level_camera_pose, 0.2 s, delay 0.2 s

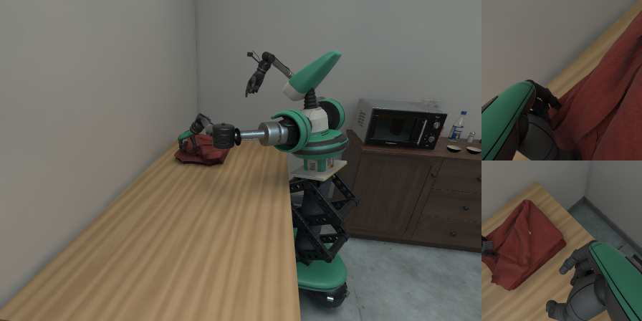R 58 267 1507, -26 73 -63, -33 54 77, 27, tips 15 18 124, 15 76 125, 6 43 74, -10 40 66, -21 39 59. L -284 577 1368, -3 100 2, 96 3 -26, 43, tips 15 -4 124, 15 -80 126, 6 -43 70, -10 -41 62, -22 -40 56. Base. Camera 1434, 2 42 91, 100 -4 0
R515567627474573437467554577027t500500500i500500500m500500500r500500500l500500500 L429644592497600502596503474043t500500500i500500500m500500500r500500500l500500500 B500500500

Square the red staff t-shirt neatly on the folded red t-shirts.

R514567627474573437467554577027 L428643592483598505595518474026t500493500m500500502r500500502l501500501
